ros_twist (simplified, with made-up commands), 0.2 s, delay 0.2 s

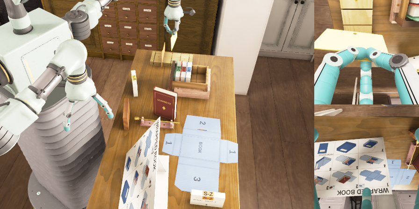R 377 -60 348, 0 0 -100, 0 100 0, 142, tips 0 -82 147, 71 41 147, -71 41 147. L 210 672 218, 1 0 -100, 86 -50 1, 0, tips 0 6 147, 6 -4 146, -8 -6 147. Base. Camera 985 -456 1098, -43 55 -72, 79 61 0

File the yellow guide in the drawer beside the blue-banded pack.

right_twist: {linear: {x: 0.002, y: 0.000, z: -0.001}, angular: {x: 0.00, y: 0.00, z: 0.00}}
right_gripper: {position: 0.142}
right_thumb: {thumb_x: 0.000, thumb_y: 0.000, thumb_z: 0.000}
right_index: {index_x: 0.000, index_y: 0.000, index_z: 0.000}
right_middle: {middle_x: 0.000, middle_y: 0.000, middle_z: 0.000}
left_twist: {linear: {x: 0.213, y: -0.102, z: 0.007}, angular: {x: 0.00, y: 0.00, z: 0.00}}
left_gripper: {position: 0.001}
left_thumb: {thumb_x: 0.000, thumb_y: 0.000, thumb_z: 0.000}
left_index: {index_x: 0.000, index_y: 0.000, index_z: 0.000}
left_middle: {middle_x: 0.000, middle_y: 0.000, middle_z: 0.000}
cmd_vel: {linear: {x: 0.000, y: 0.000}, angular: {z: 0.00}}
